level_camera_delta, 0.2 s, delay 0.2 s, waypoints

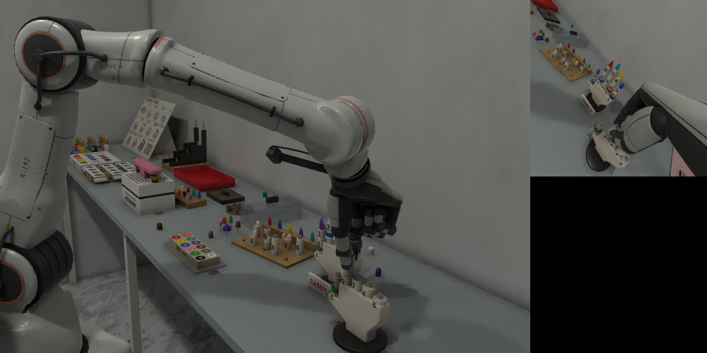R 162 355 773, 2 100 3, 53 -3 85, 2, tips 21 51 176, 22 84 178, 10 64 89, -14 61 79, -31 60 72. Base. Camera 508, 0 26 97, 100 -2 0

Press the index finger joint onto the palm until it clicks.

R500501499501499500590t500437501i499564498m499498515r500496512l501497509 B500500500
